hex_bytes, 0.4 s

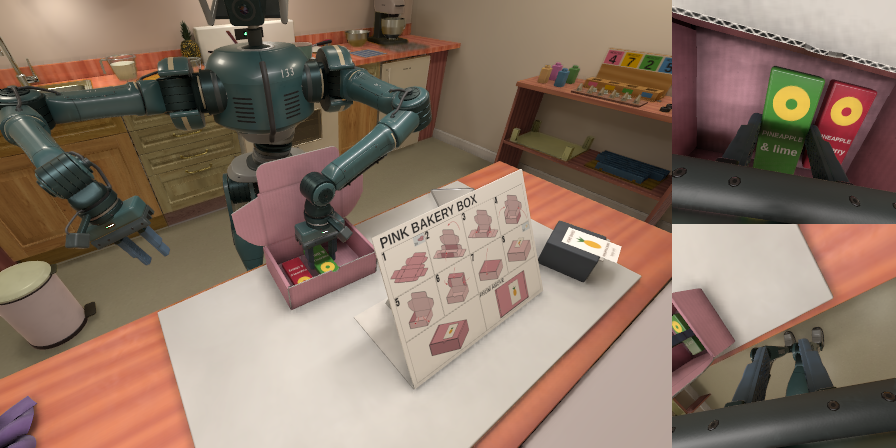R -386 458 494, 34 94 8, -91 35 -23, 34. L -44 576 593, 0 100 -1, -86 0 -50, 49. Base. Camera 1426, -1 61 79, 100 1 0

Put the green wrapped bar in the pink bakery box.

800800800800800800B167FF8028E8800800800926800800800
